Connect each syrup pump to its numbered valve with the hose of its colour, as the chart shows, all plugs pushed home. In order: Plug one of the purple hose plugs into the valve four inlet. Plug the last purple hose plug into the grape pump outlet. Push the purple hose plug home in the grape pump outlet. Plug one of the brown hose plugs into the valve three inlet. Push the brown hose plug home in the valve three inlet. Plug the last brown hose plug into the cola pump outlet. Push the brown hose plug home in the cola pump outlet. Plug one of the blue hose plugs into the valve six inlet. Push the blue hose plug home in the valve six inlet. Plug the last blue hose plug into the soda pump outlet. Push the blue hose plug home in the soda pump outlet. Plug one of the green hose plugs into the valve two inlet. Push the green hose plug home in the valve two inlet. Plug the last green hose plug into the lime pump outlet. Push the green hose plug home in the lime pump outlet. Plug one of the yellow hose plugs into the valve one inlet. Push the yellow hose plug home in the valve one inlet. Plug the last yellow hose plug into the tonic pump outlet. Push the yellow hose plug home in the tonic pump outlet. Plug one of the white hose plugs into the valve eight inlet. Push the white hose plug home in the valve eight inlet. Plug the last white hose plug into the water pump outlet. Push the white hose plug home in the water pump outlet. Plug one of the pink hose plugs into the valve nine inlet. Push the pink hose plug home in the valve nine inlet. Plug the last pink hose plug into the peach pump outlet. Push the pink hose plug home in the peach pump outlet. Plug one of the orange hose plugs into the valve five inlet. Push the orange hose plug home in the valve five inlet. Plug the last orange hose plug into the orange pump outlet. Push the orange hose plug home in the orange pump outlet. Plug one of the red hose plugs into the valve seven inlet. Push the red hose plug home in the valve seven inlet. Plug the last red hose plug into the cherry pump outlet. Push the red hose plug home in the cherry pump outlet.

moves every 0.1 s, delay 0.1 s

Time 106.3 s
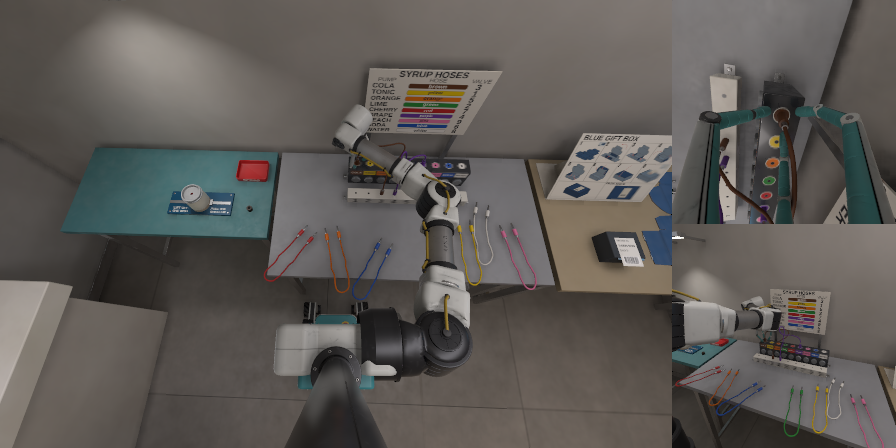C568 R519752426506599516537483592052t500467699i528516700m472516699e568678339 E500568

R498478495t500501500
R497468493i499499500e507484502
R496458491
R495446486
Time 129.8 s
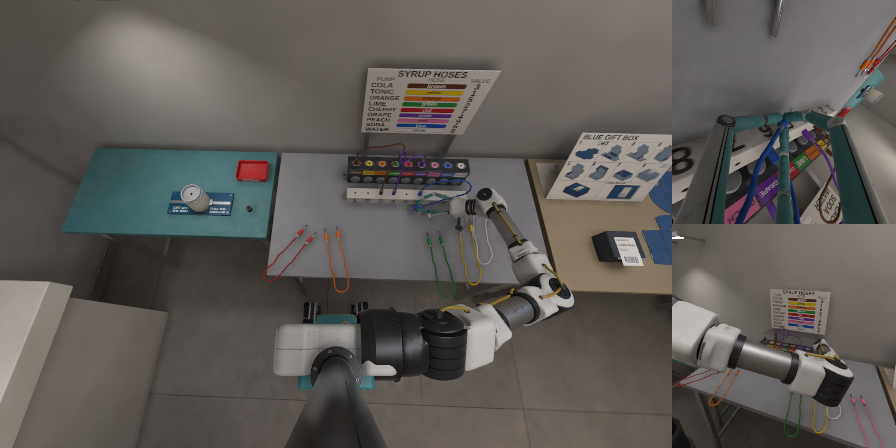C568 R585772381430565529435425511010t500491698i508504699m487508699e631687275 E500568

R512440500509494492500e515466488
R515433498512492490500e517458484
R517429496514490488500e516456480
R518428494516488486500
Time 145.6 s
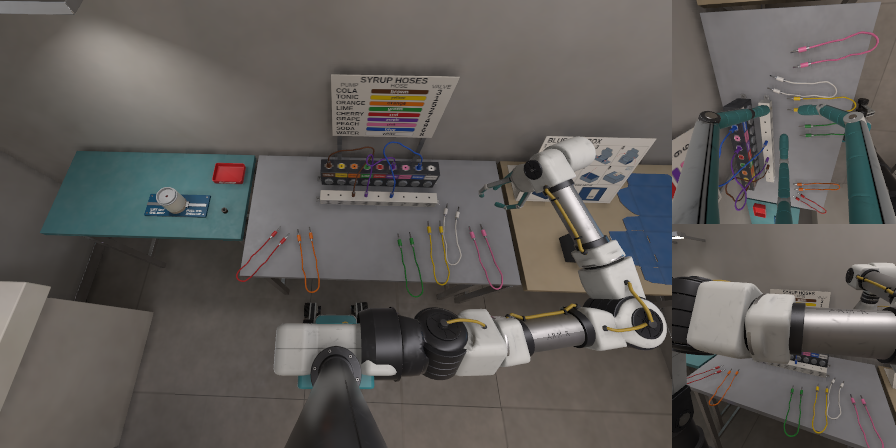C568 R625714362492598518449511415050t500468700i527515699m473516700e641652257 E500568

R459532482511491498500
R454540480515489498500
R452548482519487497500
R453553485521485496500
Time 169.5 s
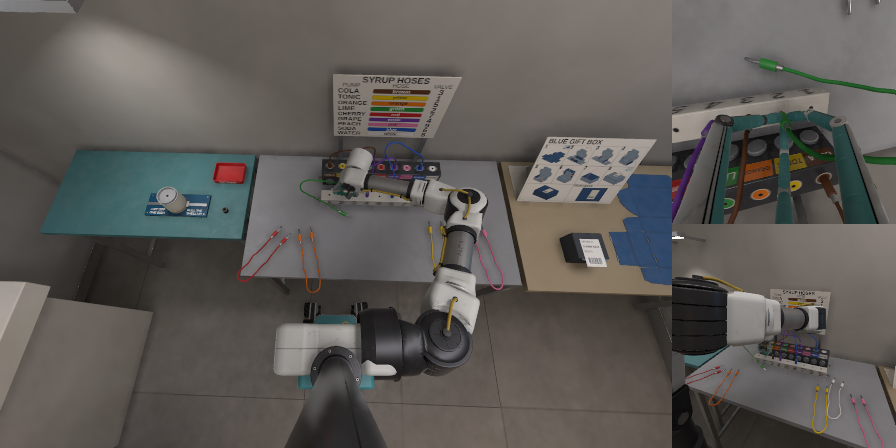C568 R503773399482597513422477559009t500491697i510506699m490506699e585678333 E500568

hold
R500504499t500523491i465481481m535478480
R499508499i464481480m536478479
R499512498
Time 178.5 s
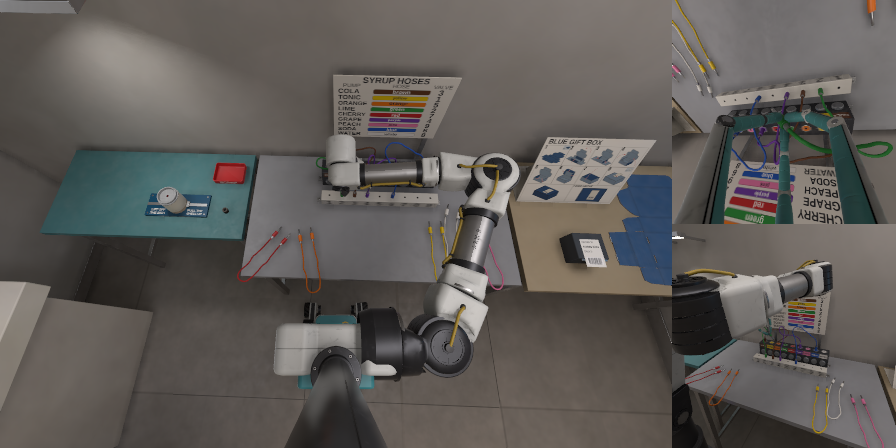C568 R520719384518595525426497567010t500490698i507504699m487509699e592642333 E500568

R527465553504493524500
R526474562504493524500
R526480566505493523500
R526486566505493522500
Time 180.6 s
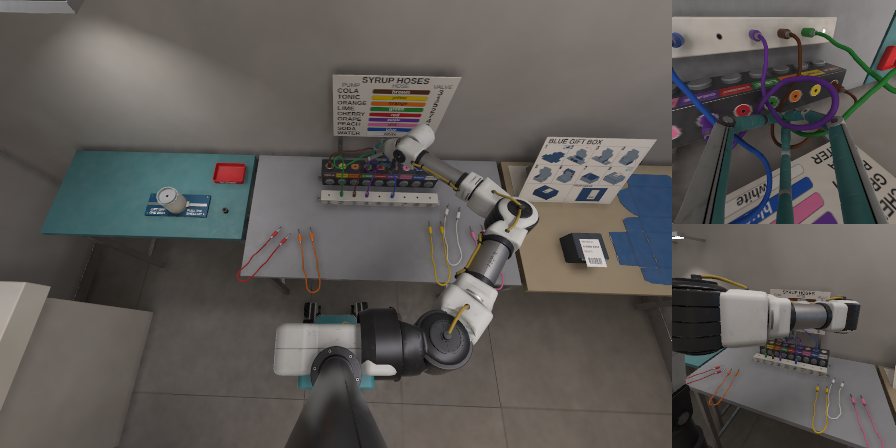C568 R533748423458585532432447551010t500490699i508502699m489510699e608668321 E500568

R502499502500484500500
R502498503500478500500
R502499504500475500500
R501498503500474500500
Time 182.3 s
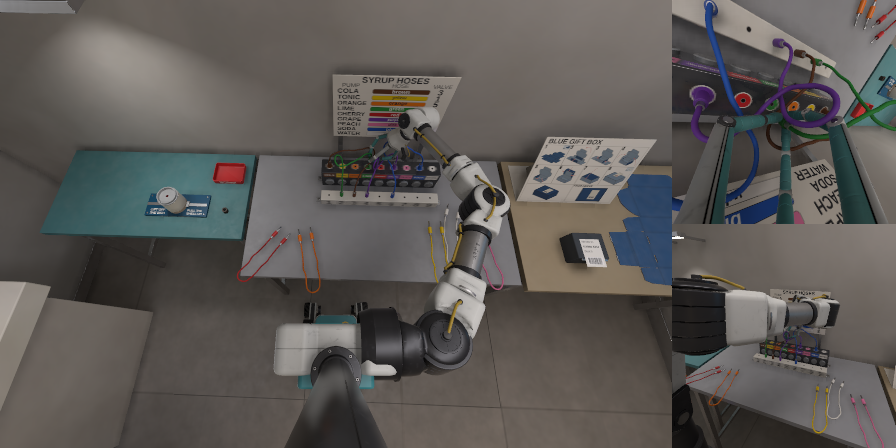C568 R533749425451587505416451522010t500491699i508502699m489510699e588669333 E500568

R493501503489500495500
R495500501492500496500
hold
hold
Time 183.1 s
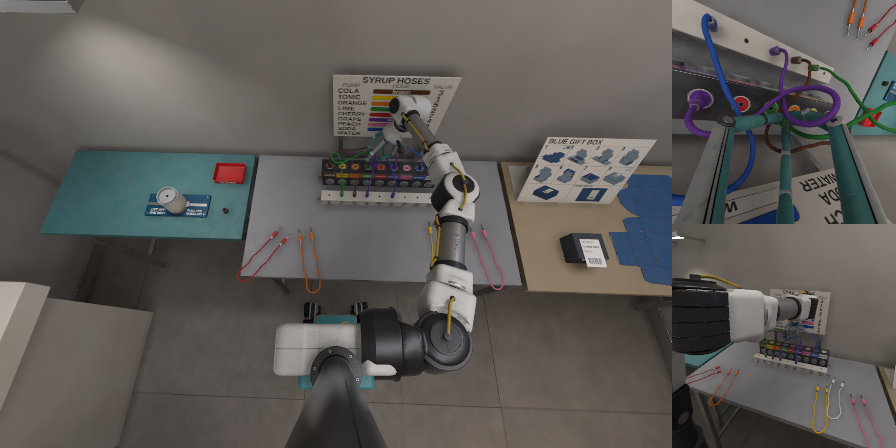C568 R532750425456589493413459528010t500491699i508502699m489510699e575668339 E500568

R502501495
R502504495
R501505496
R500506497
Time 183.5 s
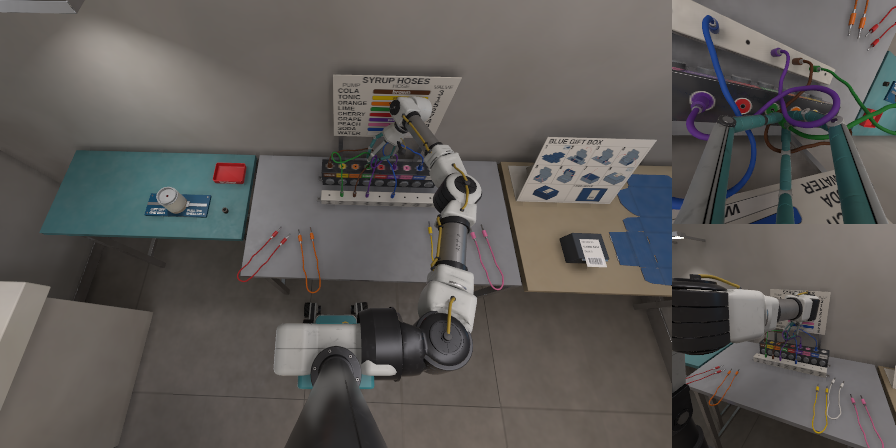C568 R533751424456590494413459528010t500491699i508502699m489510699e576669338 E500568

R499506497
hold
hold
hold
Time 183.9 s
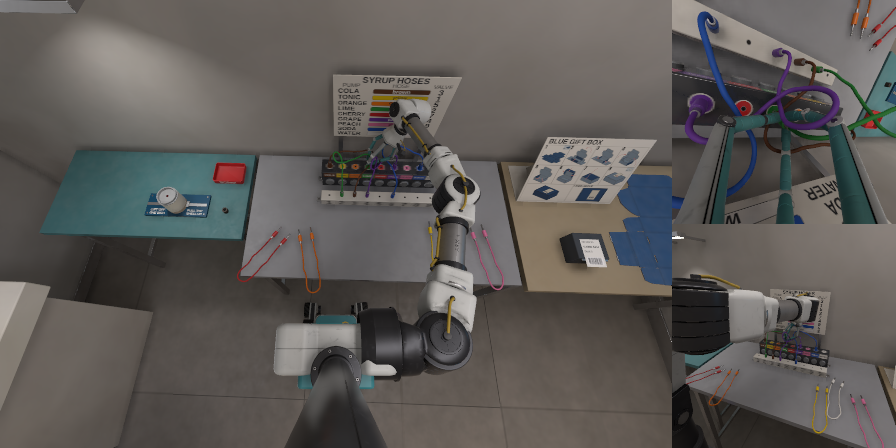C568 R533753424456590493413459528009t500491699i508502699m489510699e576670338 E500568

hold
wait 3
R500502498
R500506498t500517493i476489489m521484490
R500509498t500518493i475488488m522484490
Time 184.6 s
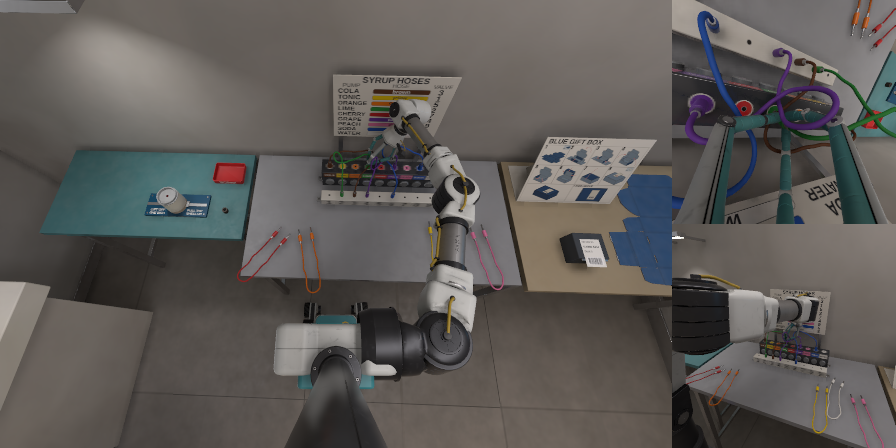C568 R533754424456590493413459528009t500491699i508502699m489510699e576670338 E500568

R501510498m522483490
hold
hold
hold
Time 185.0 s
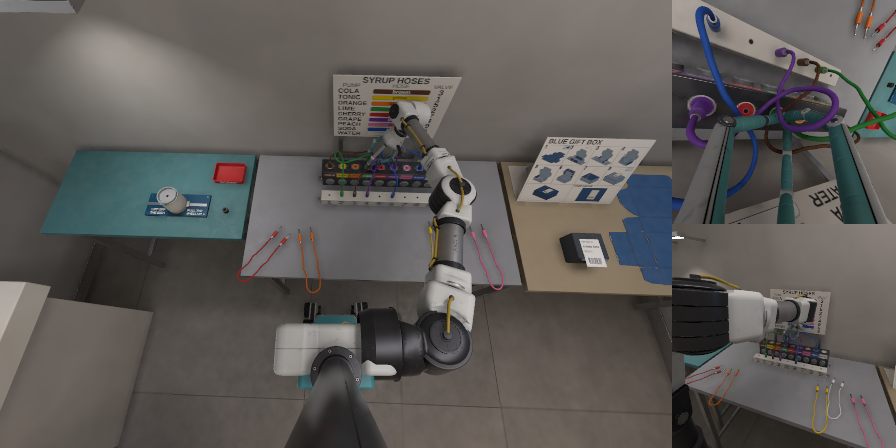C568 R533756425456589494413459527009t500492698i508502699m490512699e575671339 E500568

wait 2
R499502498
R499501498t500514495i478490490m519483491
R499500498t500504498i489497495m509489496
R498499498502499496500t500493501i503504499m498495500e503494500
R495498498505498488500t500489501i507507500m494498500
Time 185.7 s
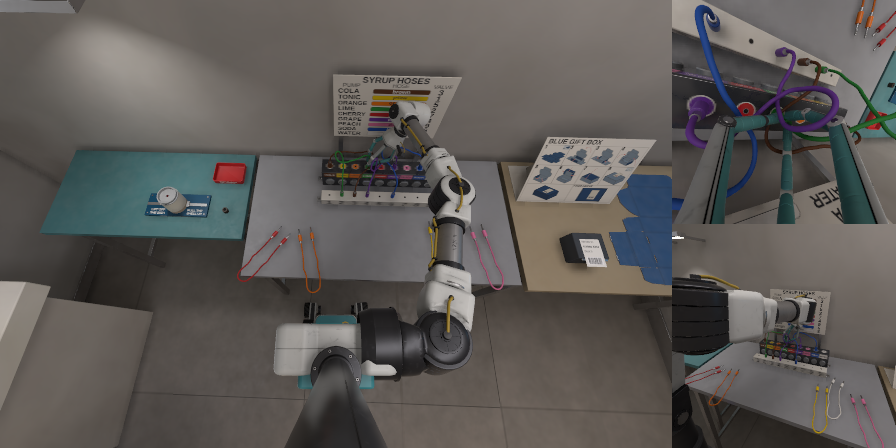C568 R533756425456590494413459527010t500491698i509503699m490512699e575671339 E500568

R492497498508498481500t500489502i507508501m493497501
R490496497510497477500t500491501i506506501m494499500
R490497497509498481500i502502500m498500500
R493497498506498488500i500499500
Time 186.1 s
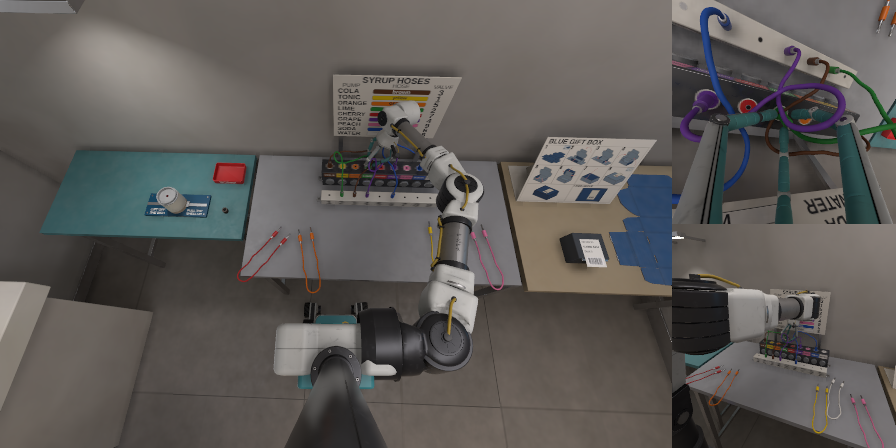C568 R533756425473596499406473523026t500481699i517511699m483509699e578667338 E500568

Rt500504499i494495498m507497498
Rt500513496i486491495m515492495
Rt500519494i479487491m522488491
R499499498i483490494m517491494
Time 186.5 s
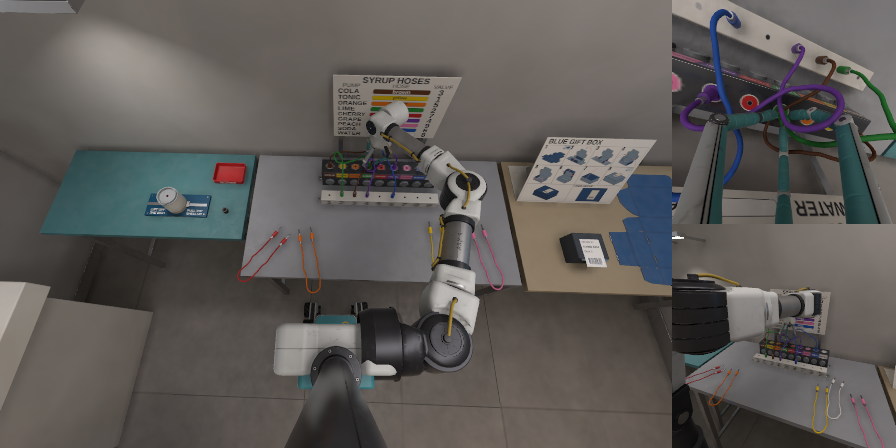C568 R532756425483598504404482521015t500485698i512507698m489506697e579665338 E500568

Rt500504499i493496498m506497498
Rt500495502i504502502m496503502
hold
Rt500497502
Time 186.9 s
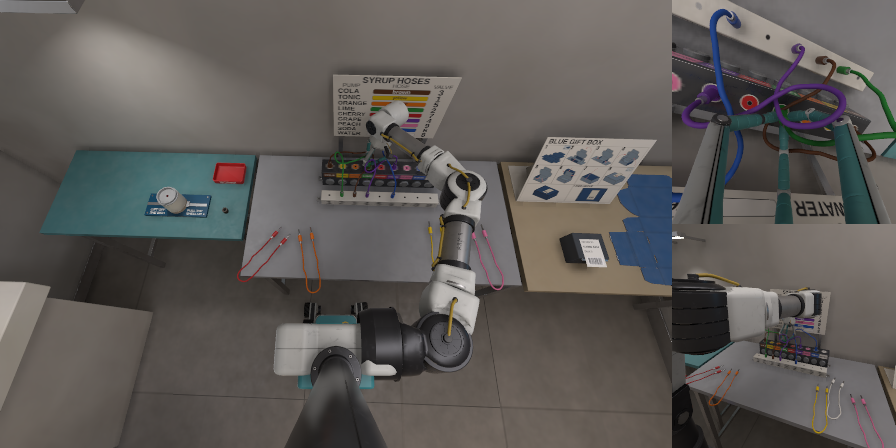C568 R532756425483598504404482520013t500487697i511507698m490506698e579665338 E500568

Rt500509498i489494496m510494496
R499500498t500521492i474485488m526485488
Rt500530486i462478479m537479479
hold
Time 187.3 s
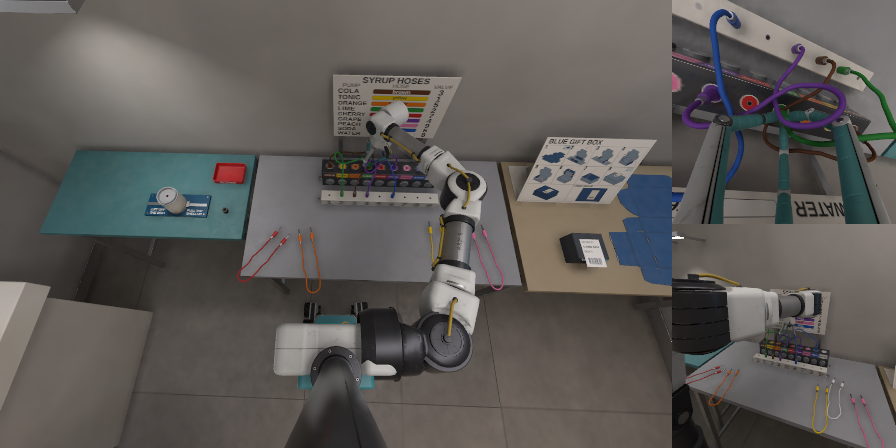C568 R532756425483598504404482520010t500489697i510507698m491506697e579665338 E500568

Rt500527488m535479480
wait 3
R499501498
R499505498
R499509498
R499513498
R500517498
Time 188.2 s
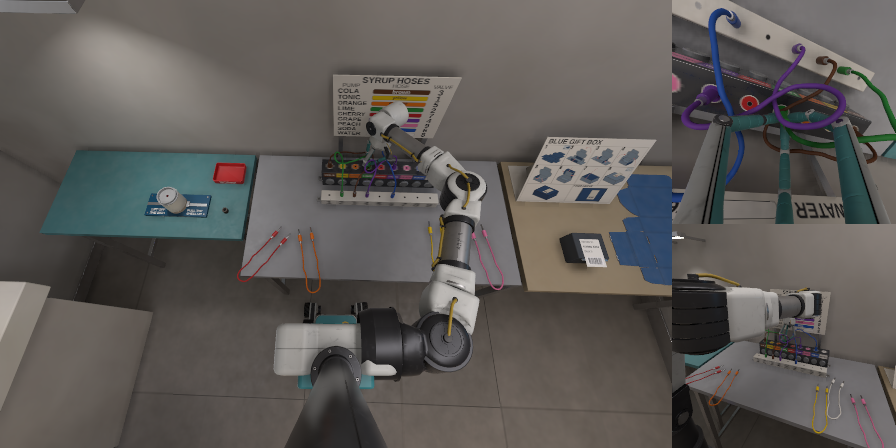C568 R532757425483598504404482520009t500490696i509508697m492507697e579666339 E500568

R500520498
R500520498
hold
hold
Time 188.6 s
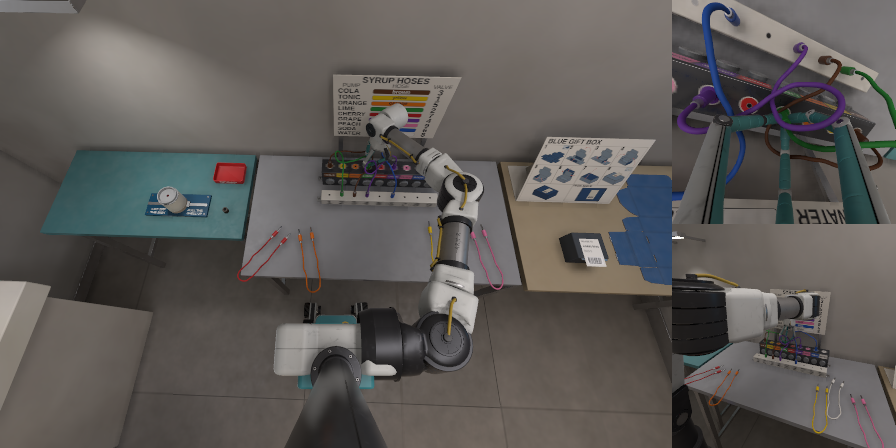C568 R532759426483598504404482520009t500491696i508508697m492507697e578667339 E500568

hold
R499510497
R499511497
R499513497
hold
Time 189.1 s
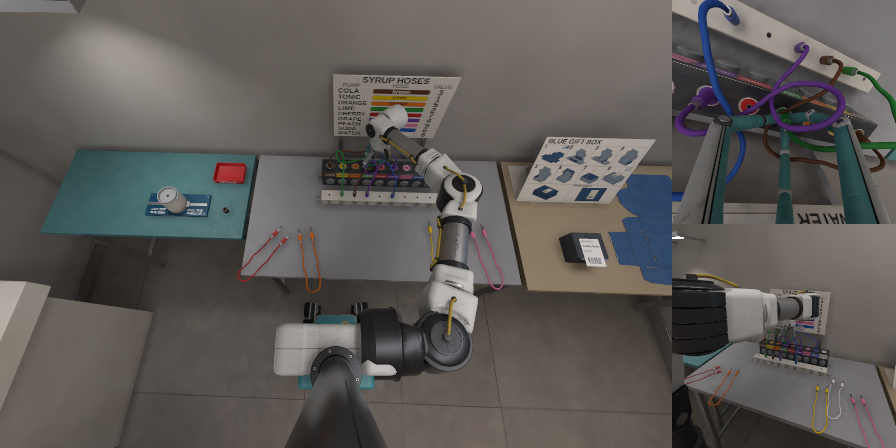C568 R532760427483598505404482520009t500491696i508508697m492507697e578668340 E500568

hold
R499506497
R499499497
R499498498
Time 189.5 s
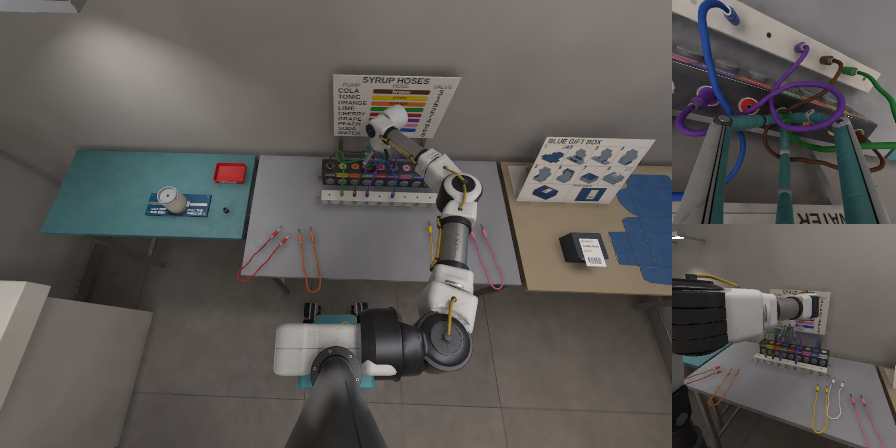C568 R532760426483598504404482520009t500491696i508508697m492507697e578668339 E500568

hold
R499499497
hold
hold
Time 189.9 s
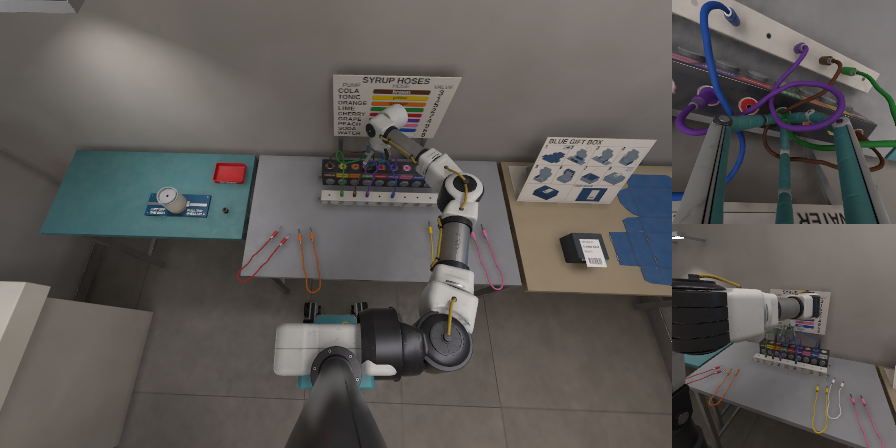C568 R532760425483598504404482520009t500490696i508508697m492507697e578668338 E500568

Ri466478481m534478481
Rt500517494i476483488m525484488
Rt500502500i494494497m506495497
Rt500491503i507502502m493503502
Rt500490503i509503502m491504502
R500500499t500490502i510503502m491504502
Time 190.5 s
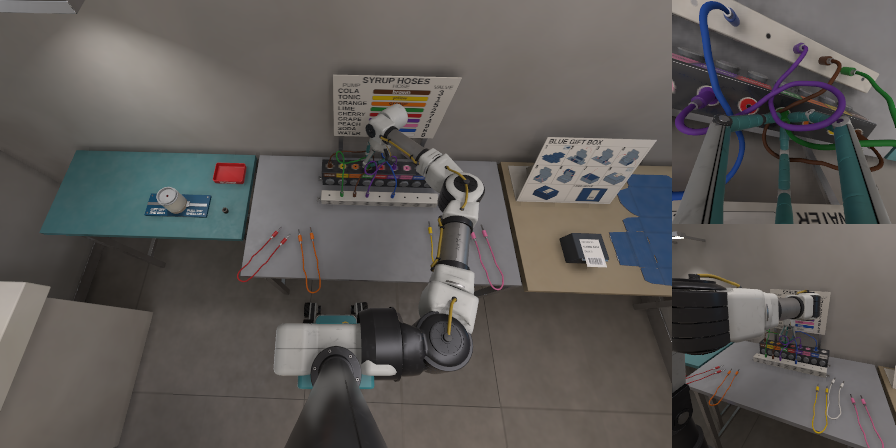C568 R532759425483598504404482520013t500487698i510508698m489507698e579667338 E500568

Rt500492501i507502501m493504501
Rt500494501i504501501m494503501
hold
R499498498t500498501i498499500m501500500
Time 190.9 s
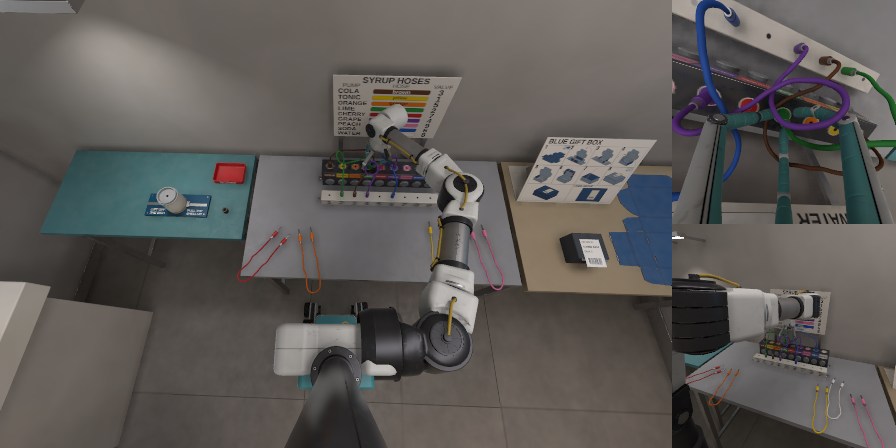C568 R532760425483598504404483520031t500479699i521512700m481510700e578668338 E500568

R499497498t500508498i487493496m512494496
R499495498t500515495i478488492m521489492
R499495499t500513496
R499495499t500504499i494496498m508496498
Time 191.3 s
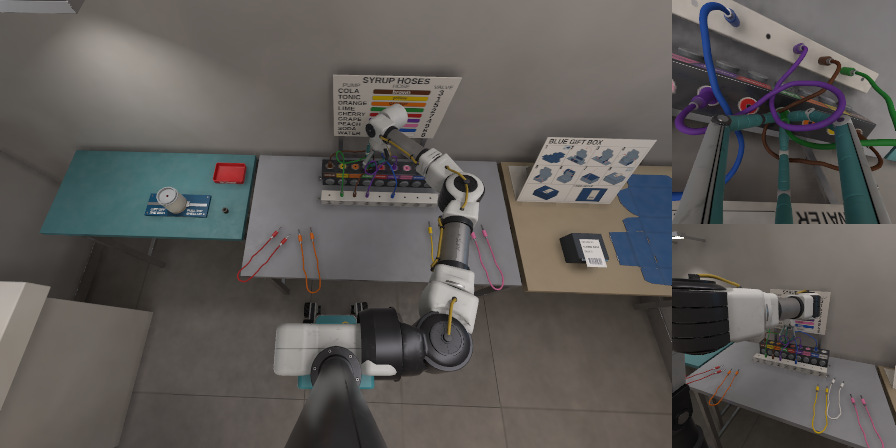C568 R532759425483598504404483520011t500488697i510506697m490506697e579667338 E500568

Rt500495503i505503502m497502502
hold
Rt500497501i503502501m498501501
Rt500499500
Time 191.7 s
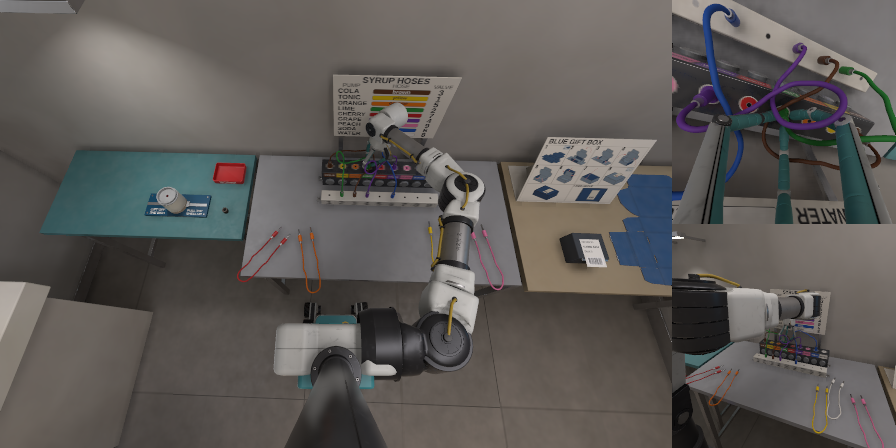C568 R532758425483598504404482520018t500485699i514509699m488507699e579667338 E500568

Ri499499500
Rt500498501i501500501m498501501
R499499498t500492501i506503501m493504501
Rt500486501i511506501m487508501
Rt500485500i511506500m486508500
Rt500487500i509505499m488507499
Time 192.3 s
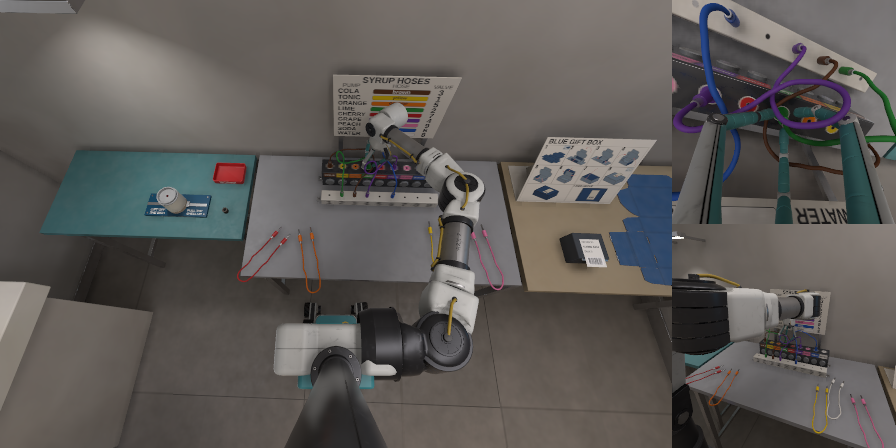C568 R532758425483598504404482520035t500477699i523513700m480511700e579667338 E500568

Rt500488501m490506500
Rt500489501i503501499m490507500
Rt500490501i500499500
Rt500493501i498499501m494505501
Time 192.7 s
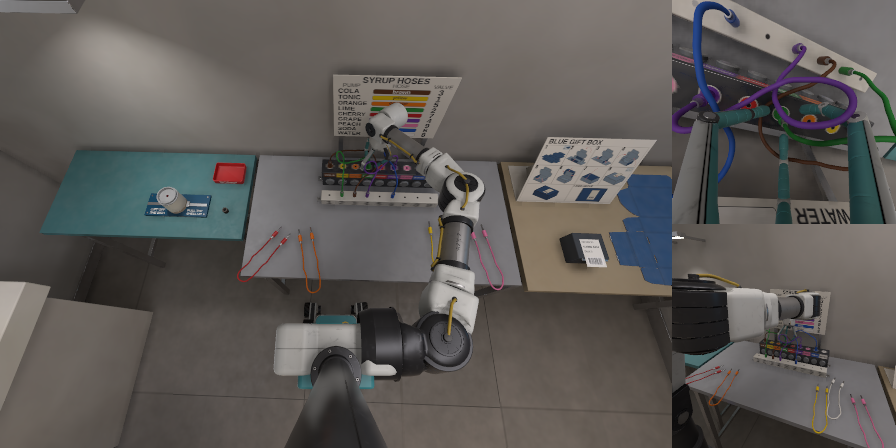C568 R532758425483598504404482520055t500467699i530517699m471517699e579667338 E500568

R500497498t500507499i489494498m510494498
R500495498t500524494i472484491m530483491
R500493499t500537488i458476481m545474481e499495501
R500488499t500526492i472484488m530482488
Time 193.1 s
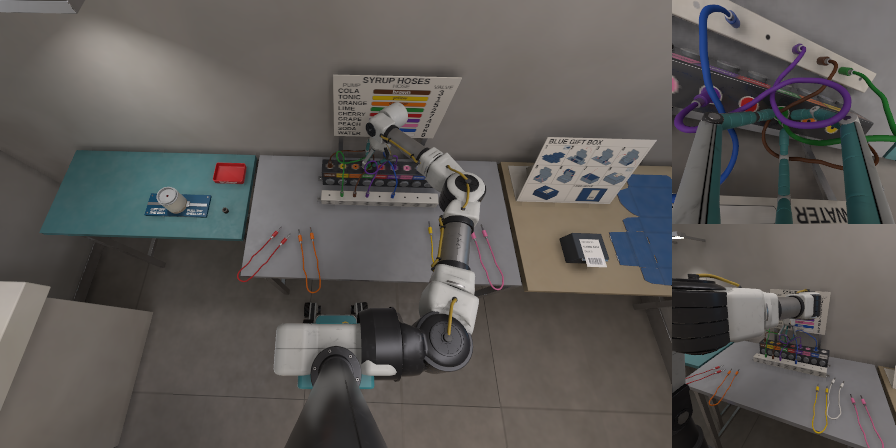C568 R532757425483598504404482520006t500489693i507504693m493505693e579666338 E500568

R501481498t500510499i488493497m514492496
R501469498t500500503i496498501m505497500
R502455497t500494504i505503503m497502502
R503437497t500492504i508505504m494504503
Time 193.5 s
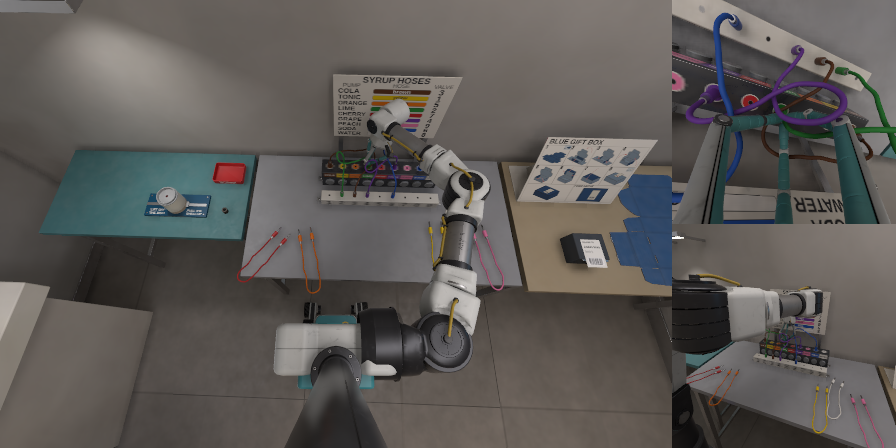C568 R533752424483598503404482520005t500491696i508504696m493504696e580664337 E500568

R503433495t500491503i508505503m490506504e509468498
R502428495500500500500t500489501i511507502m488507502
R502424494t500486501i512507501m487507501
R504419492500499500500t500488500i510506500m489506500e507463495
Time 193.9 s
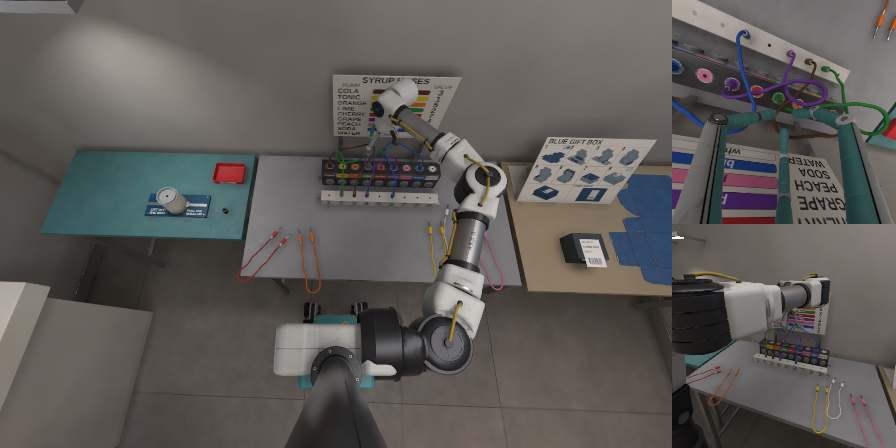C568 R534727423483598505404482520038t500475699i523513700m478513699e585651336 E500568

R505417490501498499500e506463495
R509423480504494499500t500498500e521465486
R513435464507489498500e541473473
R517456445511483498500e562484458
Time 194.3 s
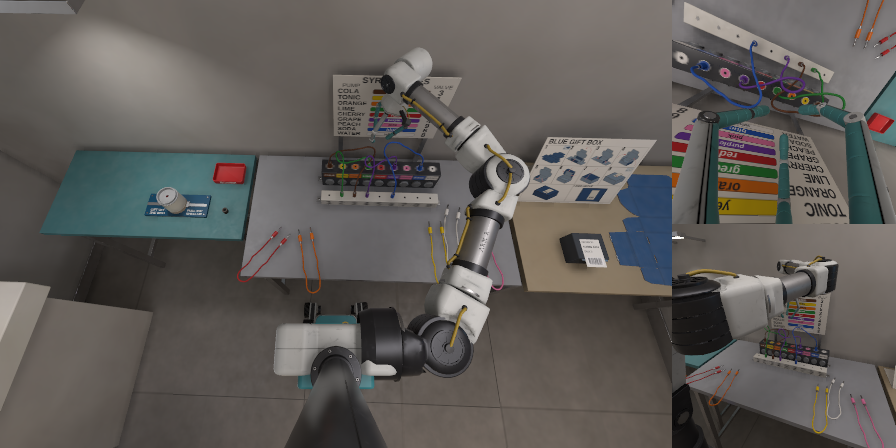C568 R536704420483598507403482516052t500468699i528516700m472516700e589641334 E500568

R520480429514478496500e572497447
R520500420516474495500e574509439
R519511416518472493500e569515434
R520517420519470491500e562520431
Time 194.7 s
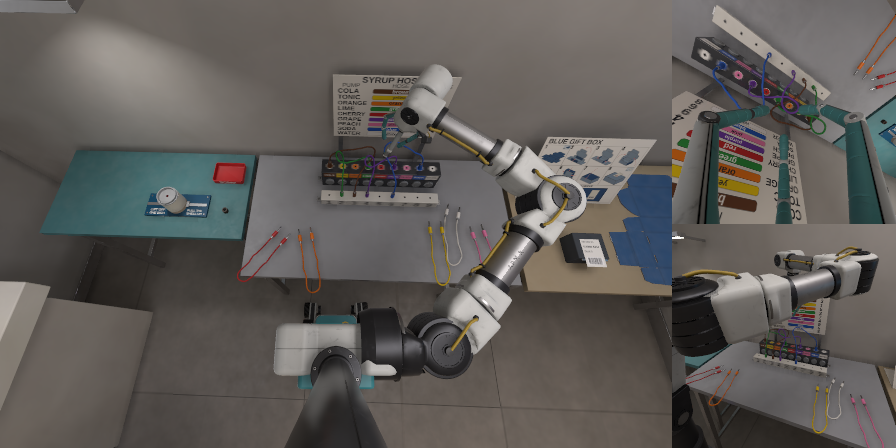C568 R543697399485597520401487489052t500468700i528516700m472516700e611638318 E500568

R523522427520469489500e555521427
R531531443520468487500
R541543463521467485500
R551555483521468483500
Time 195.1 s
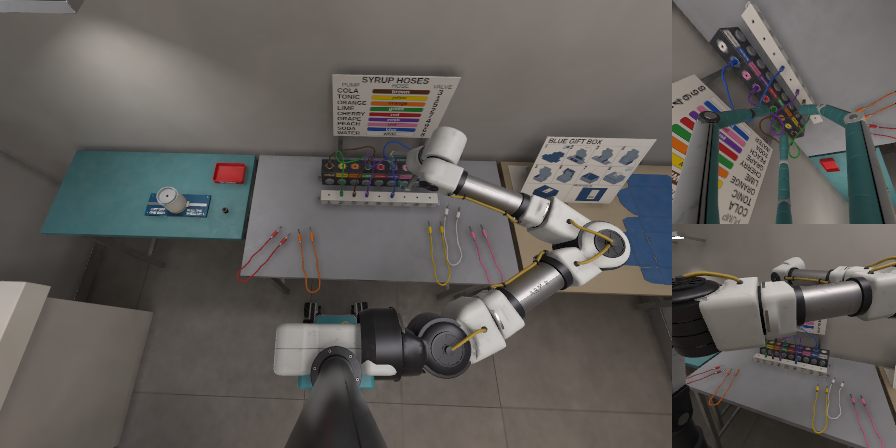C568 R555707378487591540414510450052t500468700i528516700m472516699e633647290 E500568

R558566497521468481500
R561574498521470479500
R561578491522471477500
R555575479521474477500
